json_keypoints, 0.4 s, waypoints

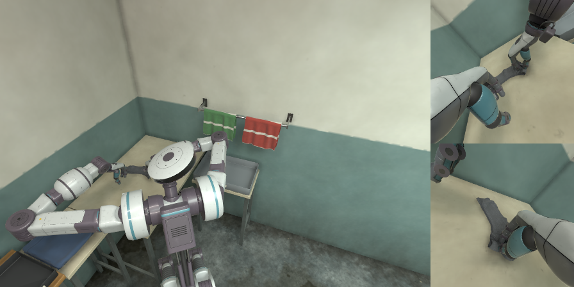R 662 98 828, 6 3 -100, 95 29 6, 0, tips 22 58 151, 30 77 154, 6 74 153. L 575 297 922, 0 0 -100, -89 46 0, 44, tips 22 -26 153, 30 -90 155, 6 -91 154. Base. Camera -735 39 2093, 77 -24 -59, -30 -95 1
{"right": {"points": [655.1, 94.7, 947.7, 652.2, 95.0, 827.3, 671.3, 100.9, 828.5], "thumb": [21.7, 57.9, 151.4], "index": [29.6, 76.9, 154.2], "middle": [6.0, 73.5, 153.0]}, "left": {"points": [574.8, 296.9, 1041.7, 546.5, 312.1, 921.7, 603.4, 282.3, 921.7], "thumb": [21.5, -25.8, 153.2], "index": [29.6, -90.3, 154.6], "middle": [5.6, -90.6, 154.0]}, "base": [0.0, 0.0, 0.000]}

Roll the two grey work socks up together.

{"right": {"points": [655.9, 95.1, 944.3, 650.3, 94.0, 824.0, 669.5, 99.9, 824.7], "thumb": [24.0, 75.8, 143.4], "index": [29.1, 62.3, 149.3], "middle": [5.7, 69.0, 150.9]}, "left": {"points": [575.9, 297.1, 1041.3, 547.5, 312.3, 921.3, 604.4, 282.4, 921.3], "thumb": [21.0, -26.5, 153.2], "index": [29.7, -90.8, 154.6]}, "base": [0.1, 0.0, 0.000]}
